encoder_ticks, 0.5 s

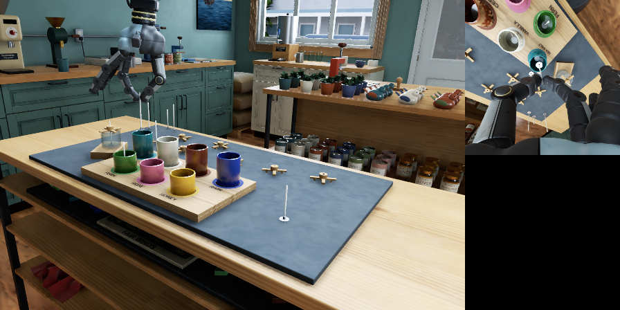R joints 36 40 60 113 144 -53 95, 627 112 207, -7 8 -99, -60 80 11, 0, tips 0 -13 176, 30 110 168, 0 9 178, -30 112 167. Torso joints 574. Camera -6 -642 365, 77 54 -32, 58 -81 3
2462,2506,2729,3330,3686,1443,3124,0,0,-13,176,30,110,168,0,9,178,-30,112,167,574

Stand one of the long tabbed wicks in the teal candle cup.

2448,2522,2707,3335,3666,1464,3134,0,0,-11,175,30,110,168,0,5,176,-30,111,167,574
